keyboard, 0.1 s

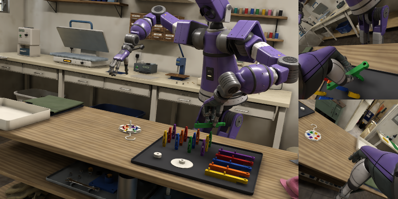R -144 267 1832, 0 100 0, -55 0 -83, 96, tips 15 -12 123, 21 106 124, 4 106 125, -13 107 122. L 307 372 1309, 1 100 1, 34 0 -94, 8, tips 15 -35 124, 24 -57 126, 6 -58 125, -10 -37 58. Base. Camera 489, 2 22 98, 100 -9 0

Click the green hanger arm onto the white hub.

L> a15 w4 i1 q5 x8
